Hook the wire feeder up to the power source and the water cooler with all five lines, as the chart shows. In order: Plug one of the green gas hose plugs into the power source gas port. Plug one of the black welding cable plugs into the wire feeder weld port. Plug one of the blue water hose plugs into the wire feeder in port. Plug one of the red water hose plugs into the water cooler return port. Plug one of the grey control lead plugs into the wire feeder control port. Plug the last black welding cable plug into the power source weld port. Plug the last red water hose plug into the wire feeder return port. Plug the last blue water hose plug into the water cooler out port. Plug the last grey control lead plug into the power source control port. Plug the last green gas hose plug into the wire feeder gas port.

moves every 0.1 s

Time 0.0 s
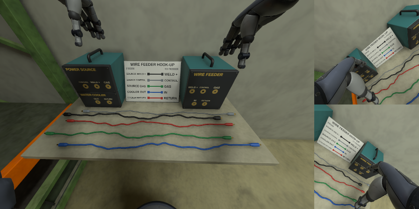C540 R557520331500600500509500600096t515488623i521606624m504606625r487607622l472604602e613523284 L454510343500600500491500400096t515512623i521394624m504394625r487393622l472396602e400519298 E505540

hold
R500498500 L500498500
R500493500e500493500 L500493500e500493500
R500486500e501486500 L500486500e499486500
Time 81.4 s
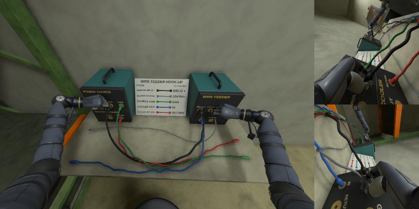C542 R591618363466566567410457497006t515531624i516559625m507545563r490543556l478542551e610611261 L427612370539578548409542505009t516471624i516439625m506455562r490457556l478459551e402606280 E500542

hold
R501500504
hold
R500500503
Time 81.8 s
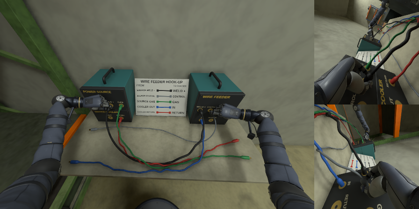C542 R591618363466566567410457497006t515531624i516559625m507545563r490543556l478542551e610611262 L427612370539578548409542505009t516471624i516439625m506455562r490457556l478459551e402606280 E500542

R500500503501500500500
hold
R501496503
R502494502
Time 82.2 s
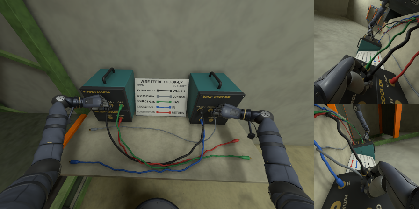C542 R591617363466566567410457496007t516531624i516559625m507545563r490543556l478542551e610611262 L427612370539578548409542505009t516471624i516439625m506455562r490457556l478459551e402606280 E500542

R502497501
hold
R501501502
R501502500
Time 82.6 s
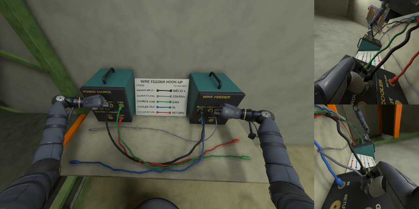C542 R591617362466566567410457496007t516531624i516559625m507545563r490543556l478542551e610611261 L427612370539578548409542505009t516471624i516439625m506455562r490457556l478459551e402606280 E500542

R501501501
R500500501
R500501499
R500501500
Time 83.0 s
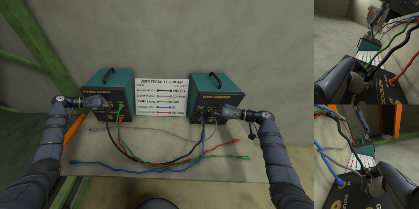C542 R591618362466566568410458496007t515531624i516559625m507545563r490543556l478542551e610611261 L427612370539578548409542505009t516471624i516439625m506455562r490457556l478459551e402606279 E500542

R500501502
R499500503
R500500503
hold
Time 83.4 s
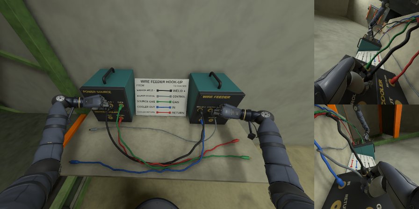C542 R591618363466566567410457496006t515531624i516559625m507545563r490543556l478542551e610611261 L427612370539578548409542505009t516471624i516439625m506455562r490457556l478459551e402606280 E500542

R500500502 Lt500470488
R498501500
hold
hold
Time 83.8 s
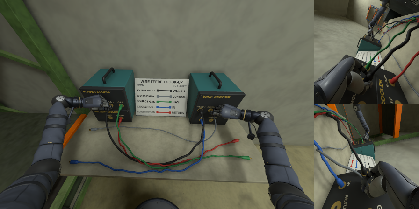C542 R591618362466566568410457496007t515531624i516559625m507545563r490543556l478542551e609612261 L427612370539578548409542505009t515471624i516439625m506455562r490457556l478459551e402606279 E500542

R499501500
hold
R500501501
R500500502
